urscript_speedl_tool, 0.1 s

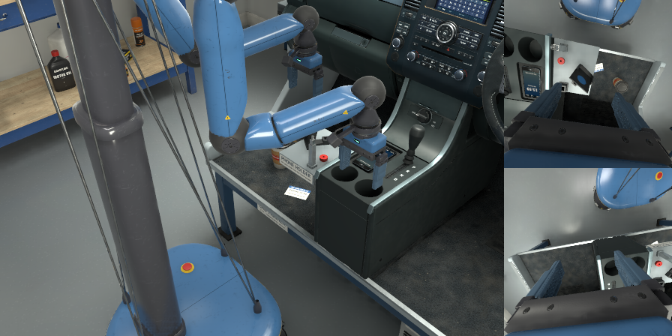R 224 845 1046, 0 100 0, -64 0 77, 94. L 119 844 1459, 0 100 0, -64 0 77, 94. Base. Camera 1051, -3 61 79, 100 5 0

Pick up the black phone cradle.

speedl(in_tool([0.001, 0.002, 0.088, 0.00, 0.00, 0.00]), a=5) # right
rq_move(0) # right
speedl(in_tool([0.000, 0.001, 0.091, 0.00, 0.00, 0.00]), a=5) # left
rq_move(0) # left
set_base([0.000, 0.000, 0.00])
